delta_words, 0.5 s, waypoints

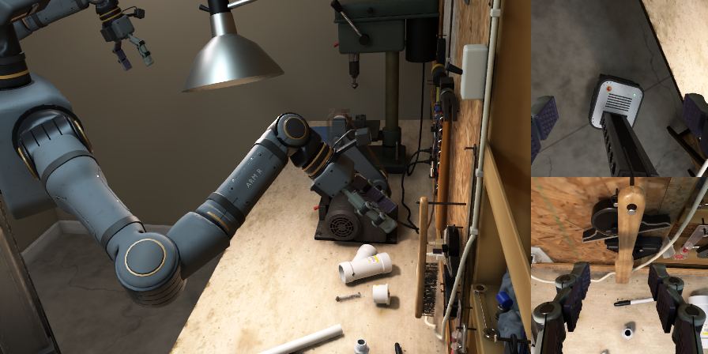R 167 483 768, 72 67 -17, -22 0 -97, 55. L -405 325 1433, 28 96 3, 74 -20 -65, 106. Camera 819, -5 45 89, 99 11 0

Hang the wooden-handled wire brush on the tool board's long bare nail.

R left 43 down 7 away 22 tipaway 0 L away 1 tipaway 0
